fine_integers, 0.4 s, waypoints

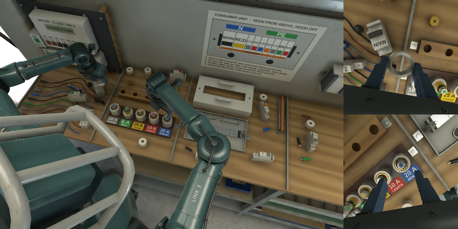R 482 114 136, 13 -1 -99, -6 -100 0, 49. L 432 445 140, 19 7 -98, 35 -94 0, 43. Base. Camera 111 -217 943, 40 32 -86, 61 -79 -1
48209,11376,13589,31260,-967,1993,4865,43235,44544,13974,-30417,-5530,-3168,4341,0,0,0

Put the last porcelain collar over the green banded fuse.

48212,11374,13585,31256,-958,1975,4865,41630,31022,12793,-31221,-1264,-3181,3379,6,-17,3
